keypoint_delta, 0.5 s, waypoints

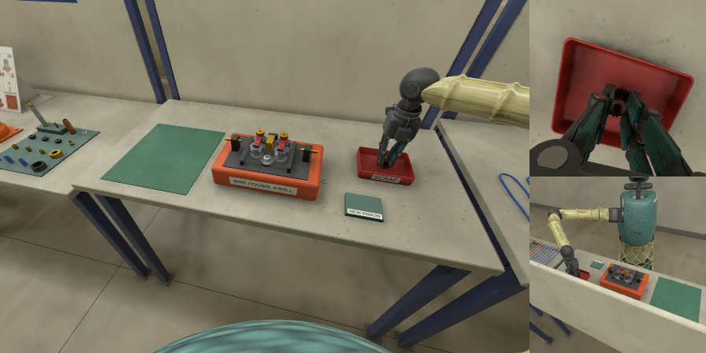R 390 480 584, 0 100 0, 97 0 -23, 19. Base. Head -7 44. Camera 531, 0 70 72, 100 0 0

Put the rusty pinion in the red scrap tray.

R501515500510500498492500502 B500500500
